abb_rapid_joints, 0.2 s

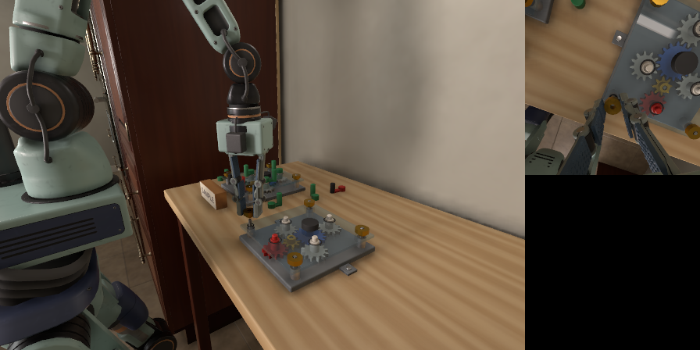R joints 17 14 -7 136 4 30 -62, 326 -128 86, 0 1 -100, 56 -83 -1, 25. Torso joints 396. Base. Camera 61 -583 332, 52 79 -32, 82 -56 -4
MoveAbsJ [16.7,14.1,-7.5,136.2,4.3,30.2,-61.7], vmax, fine, tool0;
g_MoveTo 25.1;
Set_torso [396.2];
Set_base [0.0,0.0,0.0];

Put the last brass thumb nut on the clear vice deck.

MoveAbsJ [16.9,14.7,-7.4,136.3,4.5,29.4,-61.9], vmax, fine, tool0;
g_MoveTo 16.4;
Set_base [-0.1,-0.2,0.0];
